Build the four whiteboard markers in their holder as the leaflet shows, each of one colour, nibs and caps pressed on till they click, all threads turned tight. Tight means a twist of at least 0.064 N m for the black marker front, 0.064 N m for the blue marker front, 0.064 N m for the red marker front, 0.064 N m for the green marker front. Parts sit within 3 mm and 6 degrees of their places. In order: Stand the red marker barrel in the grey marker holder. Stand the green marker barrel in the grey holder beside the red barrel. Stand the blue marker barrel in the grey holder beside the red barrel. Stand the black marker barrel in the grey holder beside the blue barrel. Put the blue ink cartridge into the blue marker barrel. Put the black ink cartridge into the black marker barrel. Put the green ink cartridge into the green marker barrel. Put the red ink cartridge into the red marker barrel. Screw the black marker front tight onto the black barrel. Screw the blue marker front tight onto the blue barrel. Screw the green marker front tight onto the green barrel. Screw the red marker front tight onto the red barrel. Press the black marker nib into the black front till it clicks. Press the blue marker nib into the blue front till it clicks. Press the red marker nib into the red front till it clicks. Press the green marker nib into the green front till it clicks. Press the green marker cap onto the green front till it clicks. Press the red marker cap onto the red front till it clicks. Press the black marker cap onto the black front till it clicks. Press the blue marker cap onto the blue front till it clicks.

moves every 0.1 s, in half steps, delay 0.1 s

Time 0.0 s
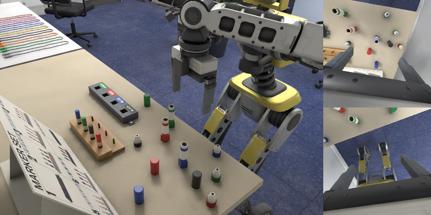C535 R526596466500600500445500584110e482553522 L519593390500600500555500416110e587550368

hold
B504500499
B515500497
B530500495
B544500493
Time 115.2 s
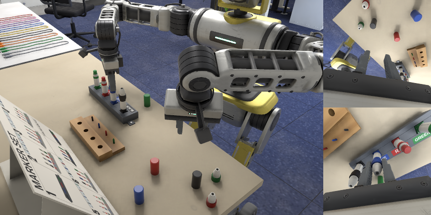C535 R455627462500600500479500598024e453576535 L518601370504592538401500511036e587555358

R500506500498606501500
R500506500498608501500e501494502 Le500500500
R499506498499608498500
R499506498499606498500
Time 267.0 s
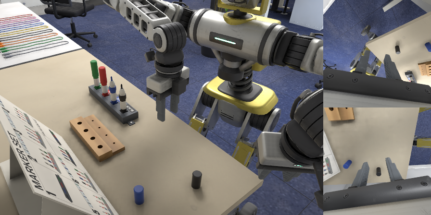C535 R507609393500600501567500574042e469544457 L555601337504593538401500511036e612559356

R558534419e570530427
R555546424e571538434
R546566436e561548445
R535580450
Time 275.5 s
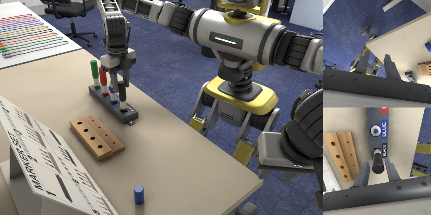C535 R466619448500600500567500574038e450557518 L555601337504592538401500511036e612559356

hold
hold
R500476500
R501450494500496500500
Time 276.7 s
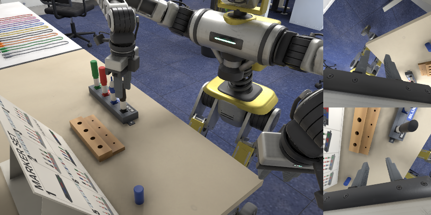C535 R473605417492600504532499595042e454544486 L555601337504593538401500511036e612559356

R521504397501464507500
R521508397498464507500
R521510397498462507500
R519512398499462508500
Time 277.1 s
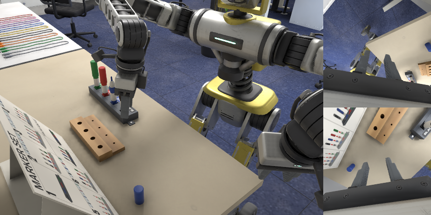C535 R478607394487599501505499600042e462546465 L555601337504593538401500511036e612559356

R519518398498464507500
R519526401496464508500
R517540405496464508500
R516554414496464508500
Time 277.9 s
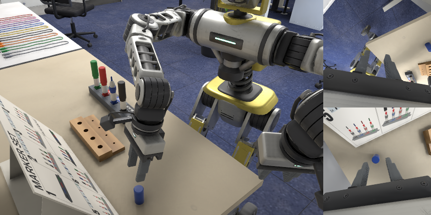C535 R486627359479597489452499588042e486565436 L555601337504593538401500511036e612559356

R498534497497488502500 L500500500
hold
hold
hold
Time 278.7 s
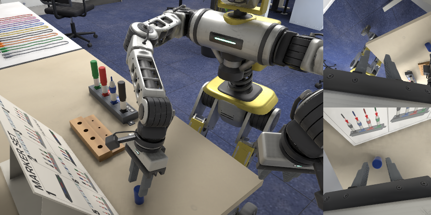C535 R486638358479597486445500584042e485571435 L555601337504592538401500511036e612559356

R502536499
R502528499
hold
R498504501
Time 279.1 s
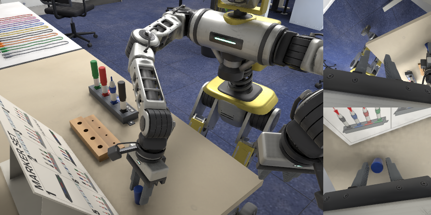C535 R486645358479597486445500584042e487575435 L555601337504592538401500511036e612559356

hold
R500500500500500500474
hold
hold
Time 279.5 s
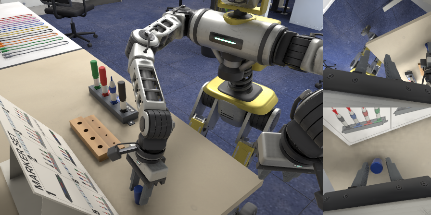C535 R486645358478597486445500584028e486575435 L555601337504592538401500511036e612559356

hold
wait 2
R500476500
R498448501
R497422505e490446513
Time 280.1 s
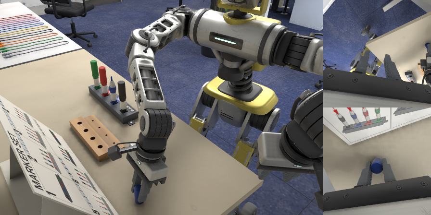C535 R486643358478597486445500584025e486574435 L555601337504592538401500511036e612559356

R497406512
R493402523
R490406536
R482416552
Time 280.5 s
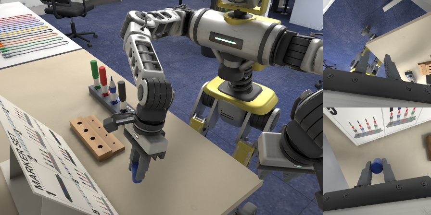C535 R485624360478597486445500584025e483562438 L555601337504592538401500511036e612559356

R479428567
R476444580
R474456587
R470466592
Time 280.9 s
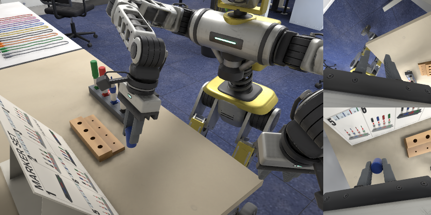C535 R481607375478596485445500584025e472549451 L555601337504592538401500511036e612559356

R470474597
R470482597
R470488597e460486592
R470490597e466490596
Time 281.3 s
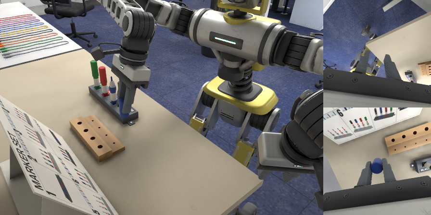C535 R475601395478596485445500584025e460544471 L555601337504592538401500511036e612559356

R469492600e470500597
R469496600e474510599
R468500599e478516601
R468500599e485522604
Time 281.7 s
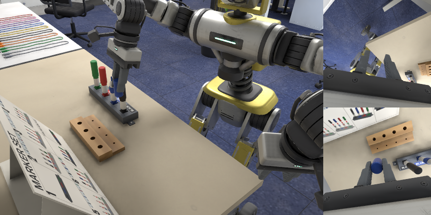C535 R468599417478597485445500584025e453543492 L555601337504592538401500511036e612559356

R469502600
R469504600
R468506599
R468510599
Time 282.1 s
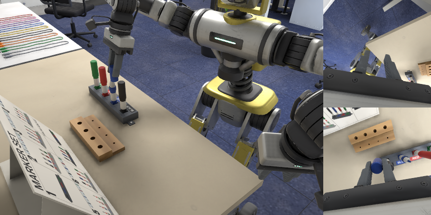C535 R462599439478597485445500584025e451550516 L555601337504592538401500511036e612559356

R470514595
R477522574
R485528550
R491520525
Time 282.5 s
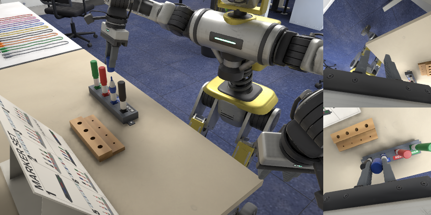C535 R456602459479597485445501584025e455564536 L555601337504592538401500511036e612559356

R496506508
hold
hold
R500510500
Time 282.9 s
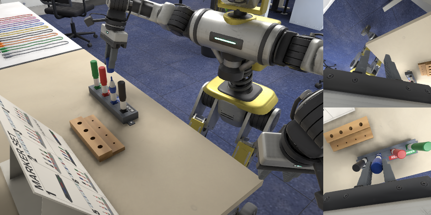C535 R455604462478597486445500584025e456567539 L555601337504592538401500511036e612559356

R500518500
R500520500
R499520498
R500528500
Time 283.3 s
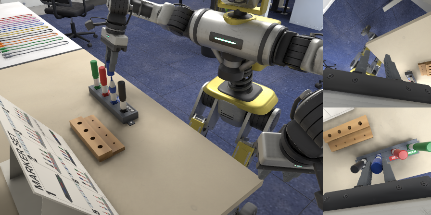C535 R455608462478597486445500584025e456568540 L555601337504592538401500511036e612559356

R500536500
R500536500
R500532500
R500526500
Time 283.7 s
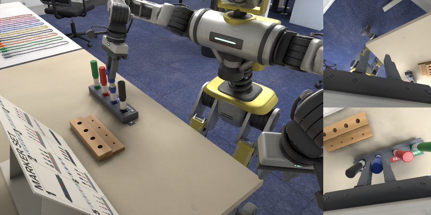C535 R455615462478597486445500584025e456570540 L555601337504592538401500511036e612559356

R500522500
R500518500
R500514500
R501512502
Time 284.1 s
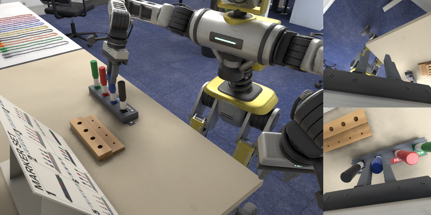C535 R455619462478597486445500584025e456571541 L555601337504592538401500511036e612559356

R501516502
hold
R498514501
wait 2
R498502501
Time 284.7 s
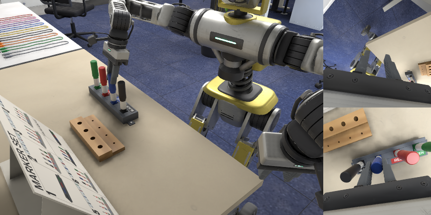C535 R455620462478596486445500584025e457572541 L555601337504592538401500511036e612559356

R498494501
R500492500
R500492500
hold
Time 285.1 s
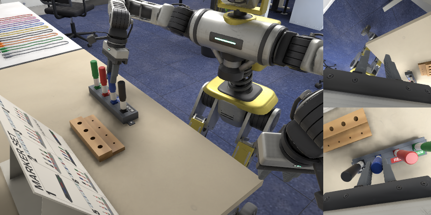C535 R455619462479597486445500584025e457571541 L555601337504592538401500511036e612559356

hold
R500504500
R500508500500500500513
hold
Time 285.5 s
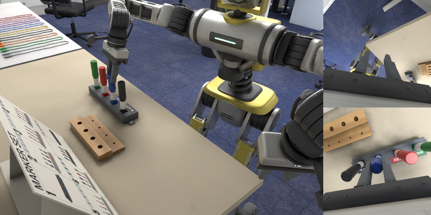C535 R455619462479597486445500584025e457571541 L555601337504592538401500511036e612559356

R500502500
hold
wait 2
R500480500
R500456500
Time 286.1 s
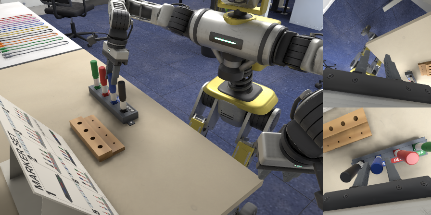C535 R455620462479597486445500584038e456572541 L555601337504592538401500511036e612559356

R500434500e499476493
R500420500500500500540e499468493
R498414501500500500540
R498418504502500499540
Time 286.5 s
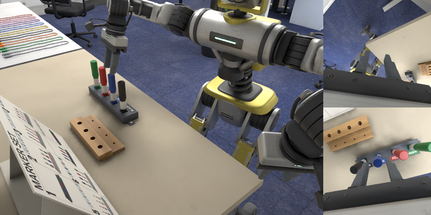C535 R455606462478597486445500584058e456567540 L555601337504592538401500511036e612559356

R500436513502500499532
R501458517500500500500
R500480513
hold
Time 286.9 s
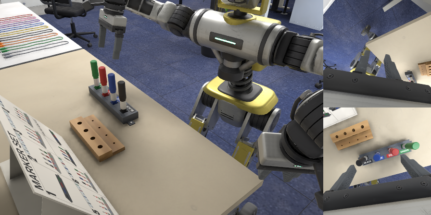C535 R455591464479597486445500584110e457564539 L555601337504592538401500511036e612559356

hold
hold
hold
hold
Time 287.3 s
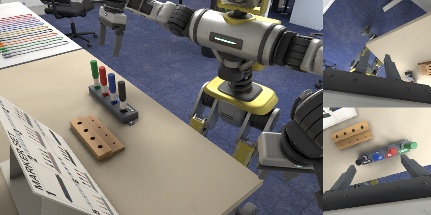C535 R455591465479597486445500584110e457564539 L555601337504592538401500511036e612559356

hold
hold
hold
hold
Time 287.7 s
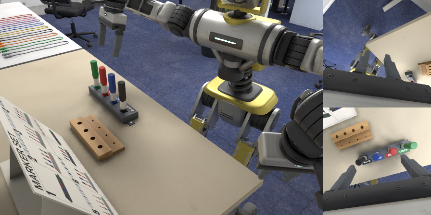C535 R455591465479597486445500584110e457564539 L555601337504592538401500511036e612559356

done
